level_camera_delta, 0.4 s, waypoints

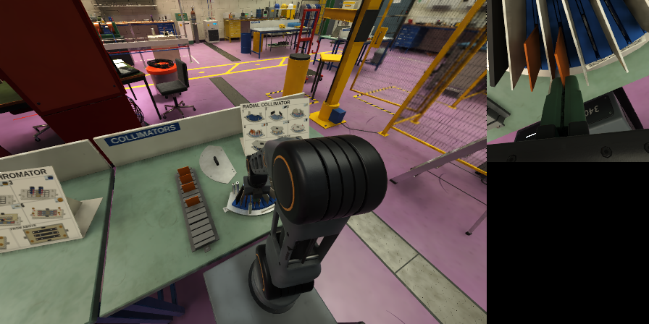R 50 570 372, 0 100 1, 100 0 7, 1. Base. Camera 675, 0 71 71, 100 0 0

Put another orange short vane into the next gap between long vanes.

R500508502500501500499 B500500500
